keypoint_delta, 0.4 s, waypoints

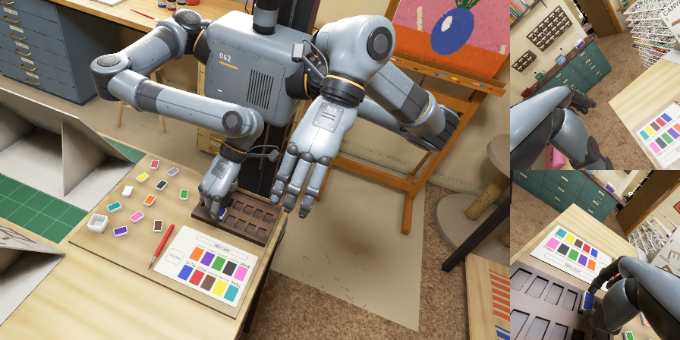R 6 688 550, 1 100 0, -56 1 -83, 14, tips 17 26 123, 25 67 125, 6 45 65, -13 42 58. L 123 398 396, 0 100 0, 43 0 90, 96, tips 17 13 122, 29 -106 123, 6 -107 125, -18 -107 121. Camera 742, 10 70 71, 99 -14 0

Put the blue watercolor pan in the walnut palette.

R498502501494500488508499511t501506499i500494499m500500500r500499501 L500500500
